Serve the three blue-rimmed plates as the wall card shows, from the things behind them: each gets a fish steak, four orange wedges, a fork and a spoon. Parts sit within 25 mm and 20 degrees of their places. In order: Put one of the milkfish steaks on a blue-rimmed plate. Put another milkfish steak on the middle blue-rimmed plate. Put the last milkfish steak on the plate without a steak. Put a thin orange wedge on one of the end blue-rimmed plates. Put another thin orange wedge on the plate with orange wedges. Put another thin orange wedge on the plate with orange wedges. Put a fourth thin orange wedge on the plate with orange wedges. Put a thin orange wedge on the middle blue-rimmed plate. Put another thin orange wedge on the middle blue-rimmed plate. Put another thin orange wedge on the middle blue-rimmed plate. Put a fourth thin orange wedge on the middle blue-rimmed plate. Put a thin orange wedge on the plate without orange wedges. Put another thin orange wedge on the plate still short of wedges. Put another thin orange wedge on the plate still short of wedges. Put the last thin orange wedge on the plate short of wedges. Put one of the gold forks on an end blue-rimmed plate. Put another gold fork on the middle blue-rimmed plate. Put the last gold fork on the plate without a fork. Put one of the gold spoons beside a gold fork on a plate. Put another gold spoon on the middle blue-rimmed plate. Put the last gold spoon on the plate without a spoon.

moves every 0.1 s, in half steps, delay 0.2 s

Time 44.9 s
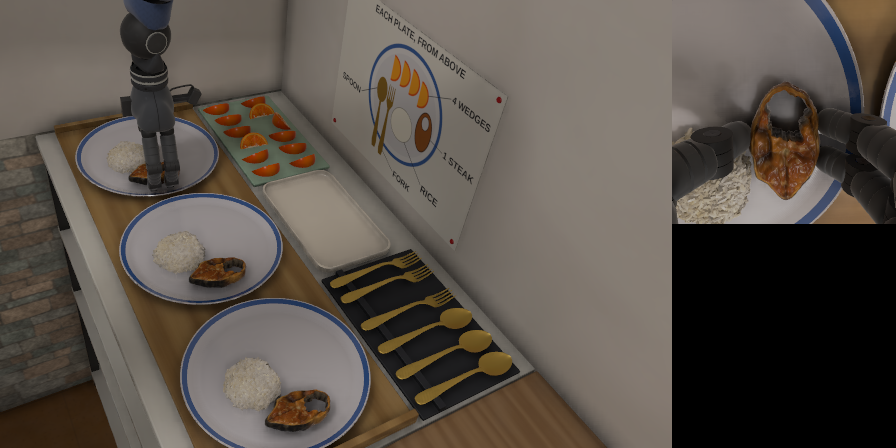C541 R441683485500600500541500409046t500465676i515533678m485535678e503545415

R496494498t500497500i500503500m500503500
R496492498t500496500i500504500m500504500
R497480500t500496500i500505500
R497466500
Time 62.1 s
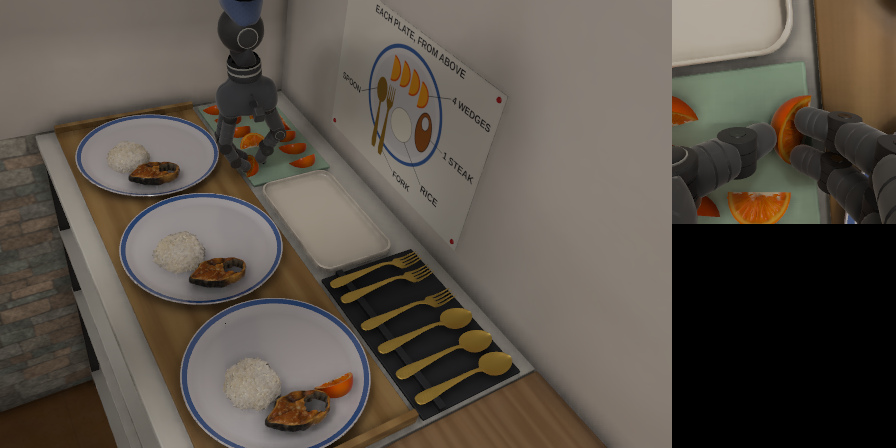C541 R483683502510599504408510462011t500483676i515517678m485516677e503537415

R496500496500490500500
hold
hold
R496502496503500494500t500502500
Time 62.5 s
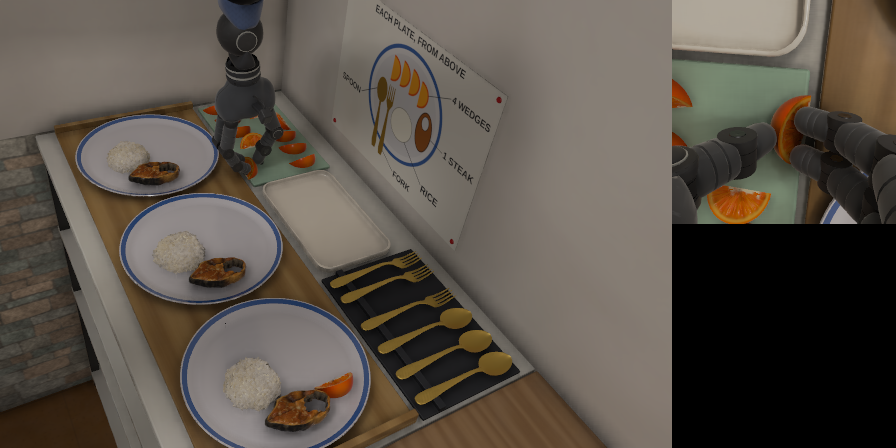C541 R482683501509599505415510449011t500483676i515517678m485516678e504537412

R493502495506500489500t500501500i500499500m500499500
R492506494508502488500t500499500i500501500m500501500
R490508495508502488500t500499499i500503500m500503500
Rt500498499i500505500m500505500
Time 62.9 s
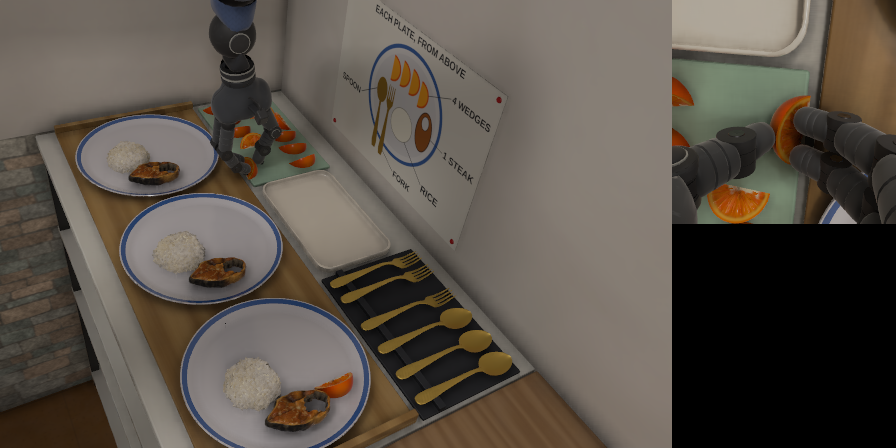C541 R482683500514599508416516449012t500481677i515516678m485515677e505537412

Rt500498499i500505500m500505500
R499502499t500495500i500506501m500507501
Ri500505501m500506501
Rt500504500i500499501m500500501
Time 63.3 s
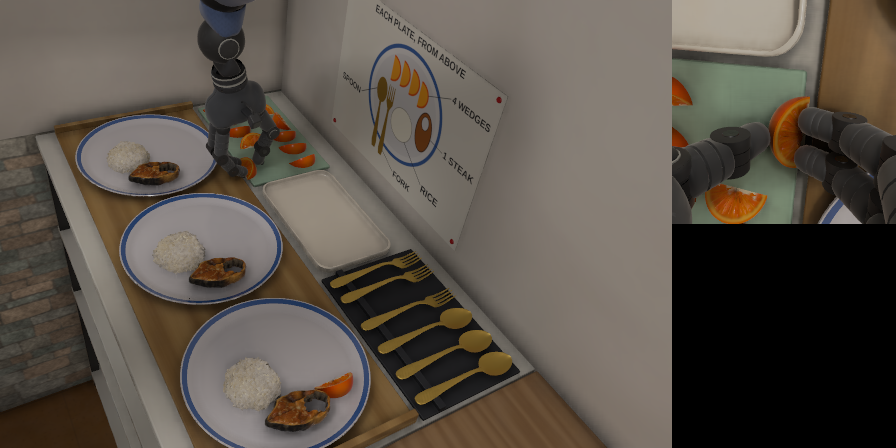C541 R481684500518598510416521449019t500478676i515520677m485519677e504538412

Rt500505500i500497501m500498501
R496500501t500505500
Rt500500499i500496501m500497501
R499500501t500502499i500501500m500501500
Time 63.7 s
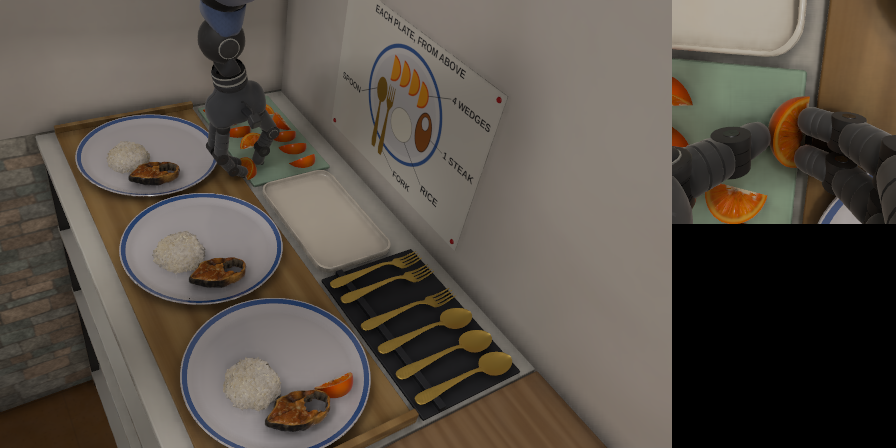C541 R481684500518598510416521449018t500479677i515519678m485519677e504538412

Rt500505498i500499499m500499499
R499498501t500507498i500498499m500499499
R497490500m500498499
R497480500t500504499i500497499
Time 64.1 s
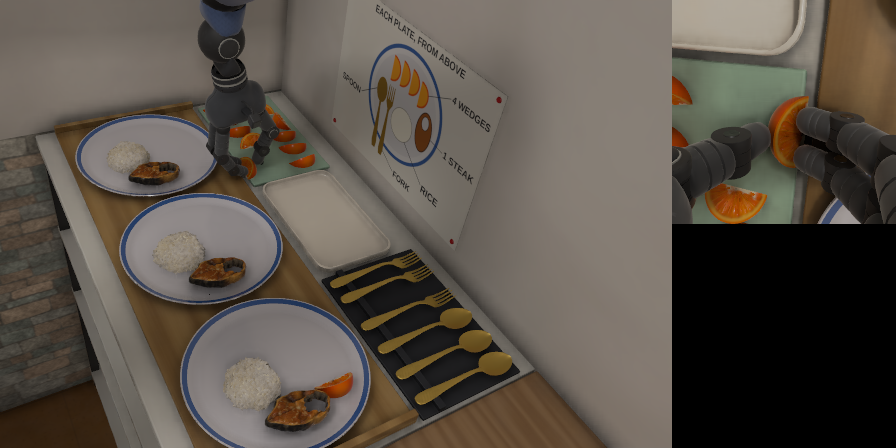C541 R481684500518598510416520449017t500479676i515518678m485518677e504538412

R497464500m500496499
R497456500
R497468500
hold
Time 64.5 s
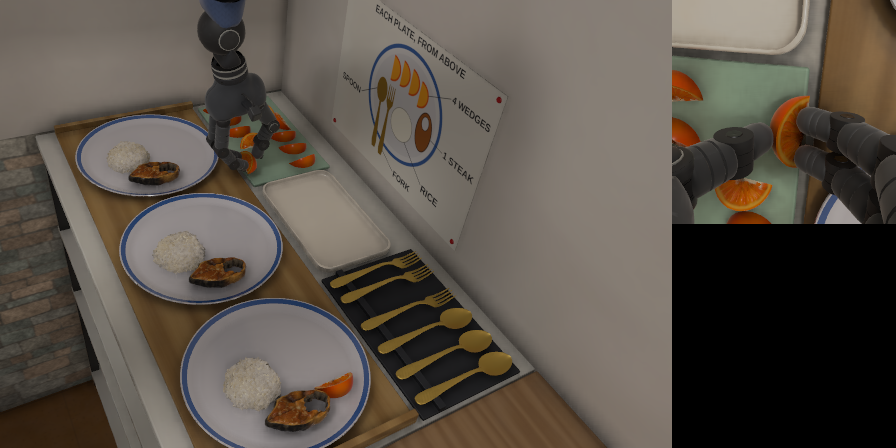C541 R481679500518598511416521450015t500481676i515518678m485519678e505536411

hold
hold
R502484487500504500500
R507470469501512499500
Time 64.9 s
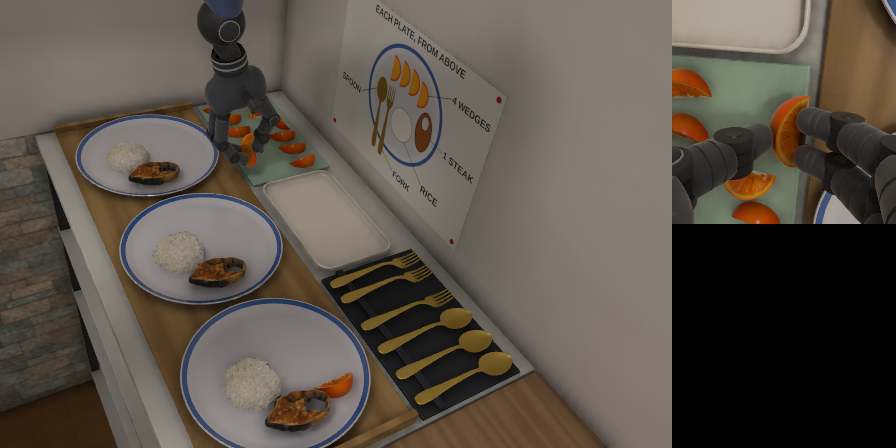C541 R481677501518598510416521450015t500481676i515518678m485519678e505534410

R519468438501524499500e520482451
R530476409500536500500e527486432
R535484391499544501500e530498418
R539492383499548501500e529504413
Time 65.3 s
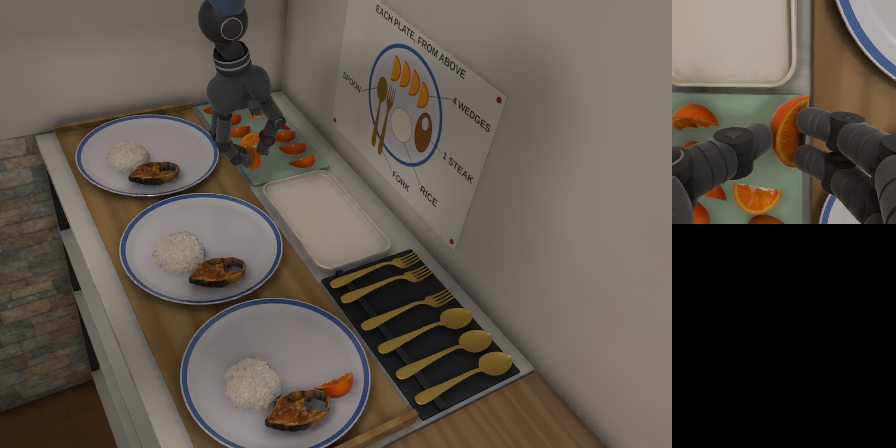C541 R485672491520598509410522461015t500481676i515518678m485519678e508531404

R541498380499548499500
R543498379499548499500
R540498378497550500500
R542496377497550500500e515502402
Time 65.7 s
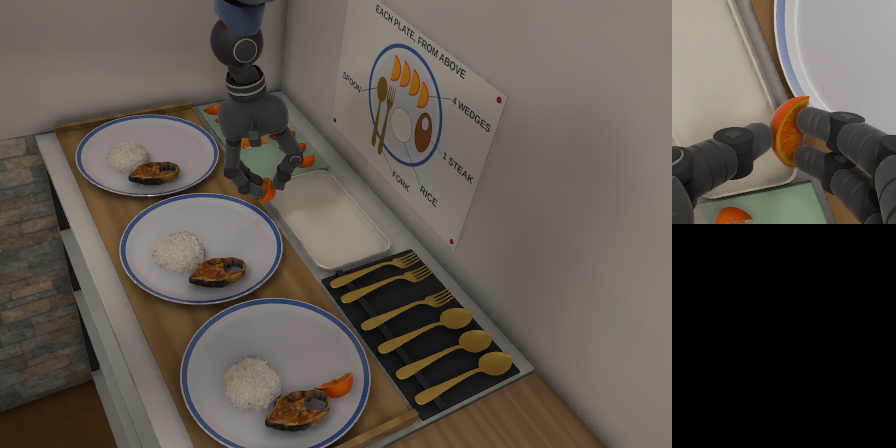C541 R494671465521598502402521495015t500481676i515518678m485518678e514530384

R542496377499550501500e513502396
R542496377499550501500e508508391
R542498377499550499500e503510391
R542500377499550499500e497514385
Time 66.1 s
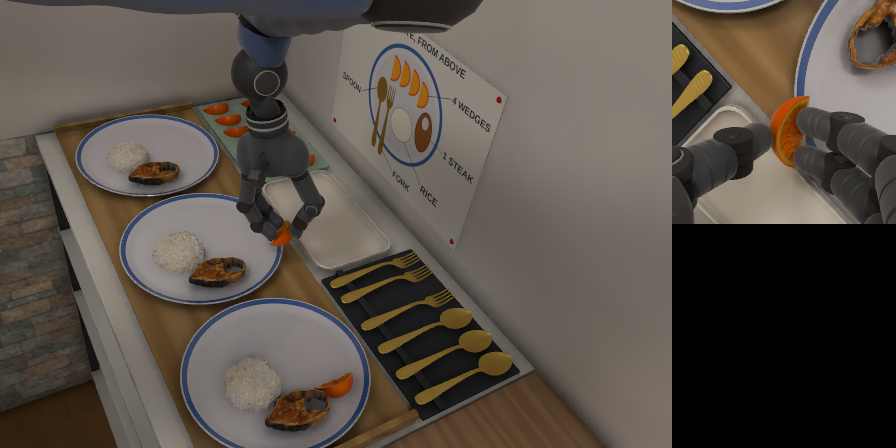C541 R503671438519598494407520532015t500481676i515518678m485518678e518531360

R541496380500550500500e493512387
R541498380499548501500e487508389
R538504388497544500500
R535510399499540499500
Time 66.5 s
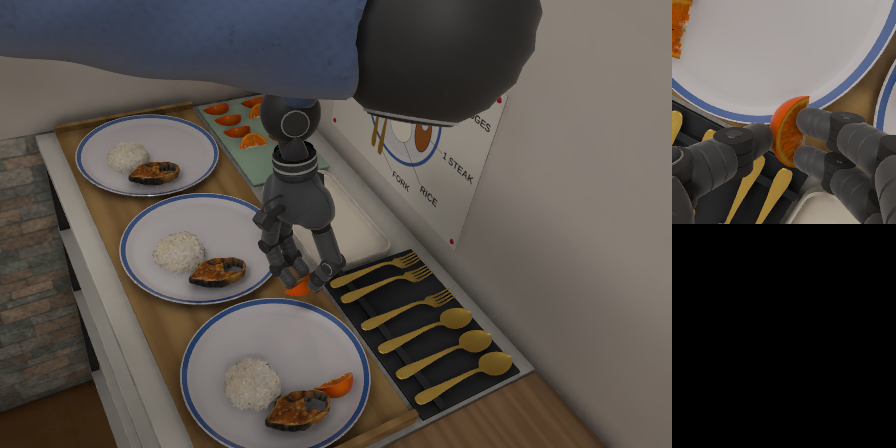C541 R513671411515598487426520564015t500481676i515518678m485518678e518533334

R527524418499534499500
R519538438499526499500
R511540468499514499500
R502534487e499520501
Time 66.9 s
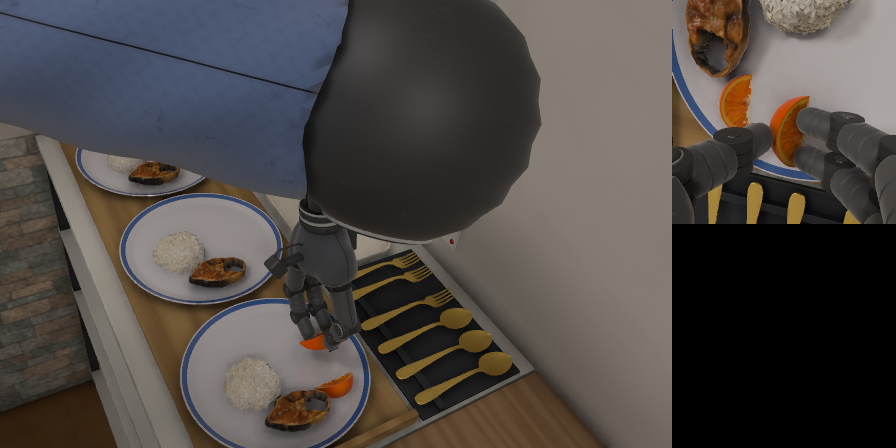C541 R520676391511598483447520582015t500481676i515518678m485518678e514536314

R499518499e500518500
R496504498500500500500
hold
hold
